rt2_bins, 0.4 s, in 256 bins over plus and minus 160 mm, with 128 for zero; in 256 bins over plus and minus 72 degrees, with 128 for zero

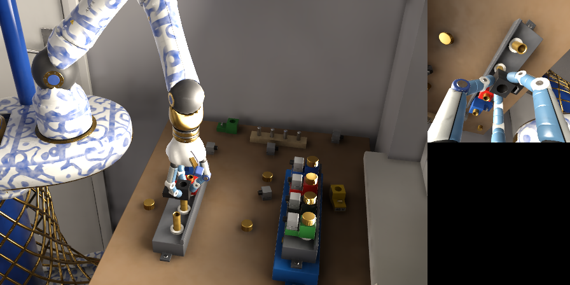R 358 -240 938, -4 2 -100, -95 30 4, 28, tips 0 -16 145, 23 12 146, -21 12 146. Base. Camera 301 -1218 1758, 10 81 -58, 99 -13 0

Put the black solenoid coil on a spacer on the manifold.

0 128 128 125 128 128 128 230 128 128 128 128 128 128 128 128 128 128 128 128
